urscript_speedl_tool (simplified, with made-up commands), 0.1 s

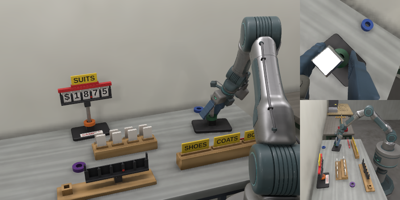R 272 683 1384, -29 87 40, 84 3 55, 64. Base. Camera 747, -1 40 92, 100 4 0

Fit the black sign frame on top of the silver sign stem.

speedl(in_tool([0.002, 0.004, -0.022, 0.00, 0.00, 0.00]), a=5)
rq_move(74)
set_base([0.000, 0.000, 0.00])
